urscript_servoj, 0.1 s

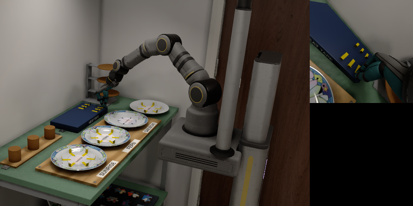R joints 27 49 6 78 15 27 -36, 586 -178 35, -14 0 -99, 99 0 -14, 0, tips 13 33 105, 14 43 105, 5 37 62. Torso joints 539. Base. Camera -234 1490 731, 30 -89 -34, -94 -34 8
servoj([0.4724, 0.8514, 0.1022, 1.3686, 0.2692, 0.4741, -0.6343])
rq_move(255)
set_thumb([0.013, 0.033, 0.105])
set_index([0.014, 0.043, 0.105])
set_middle([0.005, 0.037, 0.062])
set_torso([0.539])
set_base([0.000, 0.000, 0.0000])

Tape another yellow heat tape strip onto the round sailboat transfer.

servoj([0.4393, 0.7821, 0.0644, 1.4177, 0.2676, 0.4808, -0.5645])
set_thumb([0.013, 0.040, 0.103])
set_index([0.014, 0.042, 0.104])
set_middle([0.005, 0.037, 0.059])
